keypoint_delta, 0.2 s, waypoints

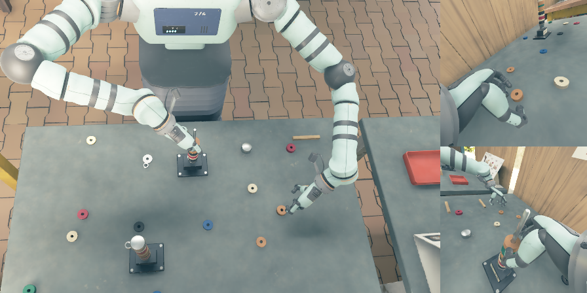R 20 967 471, 38 88 27, 58 0 -81, 17, tips 13 19 91, 14 58 92, 5 38 53. L 324 1095 348, -43 88 19, 42 0 91, 29, tips 12 -11 91, 13 -68 91, 5 -37 62. Base. Camera 1142, 9 90 43, 100 -10 0

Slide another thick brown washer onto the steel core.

R500515500498500504503500497t500498500i500501500m500500500 L500501498503498507499500499t500500500i500500500m500500499 B501499500
